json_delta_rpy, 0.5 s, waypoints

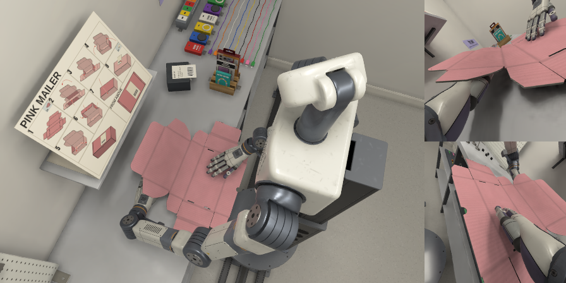R 235 -100 737, 10 9 -99, 73 67 13, 32, tips 55 104 74, 27 144 96, 4 158 96, -18 148 94, -40 121 88. L 507 121 752, 4 -40 -91, -9 91 -40, 30, tips 55 -104 75, 27 -144 97, 4 -153 102, -18 -145 98, -40 -121 88. Base. Camera 164 411 2122, 13 -40 -91, -94 -33 1

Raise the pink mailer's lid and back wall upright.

{"right": {"position": {"x": -5.1, "y": -2.8, "z": -7.0}, "rotation": {"roll": -1.4, "pitch": 2.3, "yaw": 0.1}, "grip": 0.15, "thumb": {"thumb_x": 0.1, "thumb_y": 0.0, "thumb_z": 0.0}, "index": {"index_x": 0.0, "index_y": -3.6, "index_z": 4.3}, "middle": {"middle_x": -1.1, "middle_y": -13.4, "middle_z": 14.6}, "ring": {"ring_x": 0.0, "ring_y": -7.9, "ring_z": 9.6}, "little": {"little_x": -0.7, "little_y": 2.3, "little_z": -3.3}}, "left": {"position": {"x": -69.5, "y": 4.8, "z": 80.3}, "rotation": {"roll": 7.3, "pitch": 1.0, "yaw": -0.4}, "grip": 0.30, "thumb": {"thumb_x": 0.6, "thumb_y": -1.0, "thumb_z": -0.7}, "index": {"index_x": -0.6, "index_y": 0.6, "index_z": 0.6}, "middle": {"middle_x": -0.3, "middle_y": 0.5, "middle_z": 0.8}, "ring": {"ring_x": 0.1, "ring_y": -0.1, "ring_z": -0.1}, "little": {"little_x": -0.5, "little_y": -1.9, "little_z": -2.6}}, "base": {"forward": 0.1, "left": 0.0, "turn_left": 0.0}}
